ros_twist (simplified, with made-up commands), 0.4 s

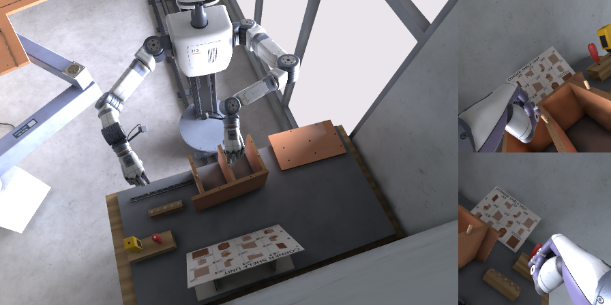R 708 -358 266, 36 18 -91, 90 19 39, 0, tips 21 44 81, 18 46 124, 6 43 74, -10 40 66, -22 39 60. L 695 -25 251, 39 -12 -91, -92 6 -40, 0, tips 21 -44 80, 17 -48 124, 6 -44 74, -10 -40 66, -22 -39 60. Base. Camera 1191 -153 1412, -41 11 -90, 25 97 0

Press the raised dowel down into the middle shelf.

right_twist: {linear: {x: 0.000, y: 0.000, z: 0.000}, angular: {x: 0.00, y: 0.00, z: 0.00}}
right_gripper: {position: 0.000}
right_thumb: {thumb_x: 0.000, thumb_y: 0.000, thumb_z: 0.000}
right_index: {index_x: 0.000, index_y: 0.000, index_z: 0.000}
right_middle: {middle_x: 0.000, middle_y: 0.000, middle_z: 0.000}
right_ring: {ring_x: 0.000, ring_y: 0.000, ring_z: 0.000}
right_little: {little_x: 0.000, little_y: 0.000, little_z: 0.000}
left_twist: {linear: {x: 0.001, y: -0.001, z: -0.016}, angular: {x: 0.00, y: 0.00, z: 0.00}}
left_gripper: {position: 0.000}
left_thumb: {thumb_x: 0.000, thumb_y: 0.000, thumb_z: 0.000}
left_index: {index_x: 0.000, index_y: 0.000, index_z: 0.000}
left_middle: {middle_x: 0.000, middle_y: 0.000, middle_z: 0.000}
left_ring: {ring_x: 0.000, ring_y: 0.000, ring_z: 0.000}
left_little: {little_x: 0.000, little_y: 0.000, little_z: 0.000}
cmd_vel: {linear: {x: 0.000, y: 0.000}, angular: {z: 0.000}}
